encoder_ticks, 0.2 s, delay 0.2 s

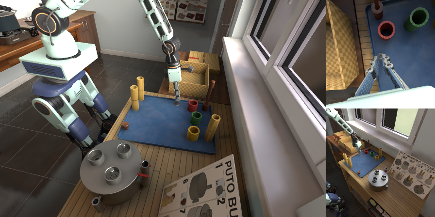R joints -17 50 -13 99 26 22 -22, 595 77 59, 21 3 -98, 16 -99 0, 12. Torso joints 404. Base. Camera 634 -643 586, -12 75 -66, 98 20 6
1852,2615,1903,3169,2339,2297,1799,12,404,0,0,2048

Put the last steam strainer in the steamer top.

1836,2572,1883,3178,2325,2334,1814,0,404,0,0,2048
